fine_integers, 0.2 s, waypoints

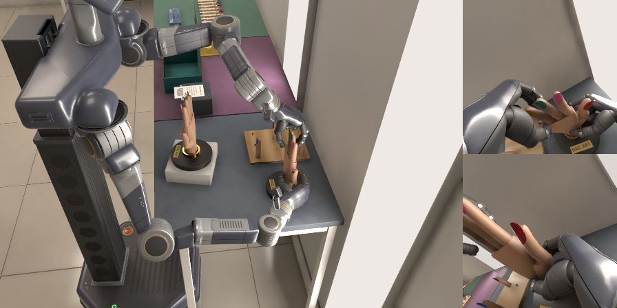R 572 -81 79, -12 98 -13, 99 12 1, 28, tips 15 26 124, 24 69 125, 7 69 124, -10 43 56, -22 41 51. L 566 -59 194, 5 -6 -100, -99 -15 -4, 33, tips 15 -23 124, 24 -71 125, 6 -71 125, -10 -41 59, -21 -39 54. Base. Camera 370 -1003 1046, 2 73 -69, 100 -2 0
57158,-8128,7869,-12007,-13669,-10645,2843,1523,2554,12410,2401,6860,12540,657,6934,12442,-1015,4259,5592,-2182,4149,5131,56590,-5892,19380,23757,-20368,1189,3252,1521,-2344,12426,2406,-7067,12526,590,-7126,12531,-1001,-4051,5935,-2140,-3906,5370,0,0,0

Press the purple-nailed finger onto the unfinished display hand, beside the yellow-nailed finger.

57048,-8098,7856,-11979,-13599,-10661,1331,1712,3767,12128,2231,5836,12319,627,6233,12228,-1065,4214,5626,-2101,4060,5216,56617,-5874,19468,23755,-20369,1189,3529,1540,-2200,12421,2397,-7217,12513,587,-7250,12530,-1013,-4048,6370,-2173,-3900,5663,-2,0,-5
